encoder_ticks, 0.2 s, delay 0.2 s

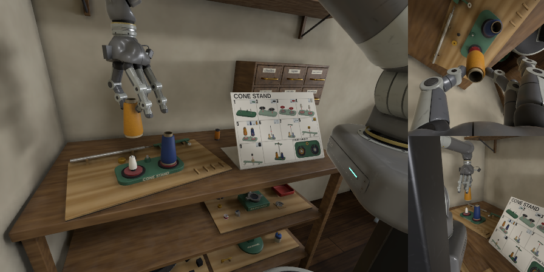R joints -33 55 -68 76 21 97 131, 701 -34 1032, -1 0 -100, -98 22 1, 37, tips 0 -32 176, 30 96 176, 0 28 178, -30 95 176. Torso joints 755. Base. Camera 347 447 1170, 24 -89 -38, -96 -28 5
1672,2678,1280,2907,2282,3153,3541,37,0,-32,176,30,96,176,0,28,178,-30,95,176,755,0,0,2048

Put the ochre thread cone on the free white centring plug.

1664,2712,1298,2929,2340,3096,3550,23,0,-19,172,30,97,176,0,9,171,-30,95,176,755,0,0,2048
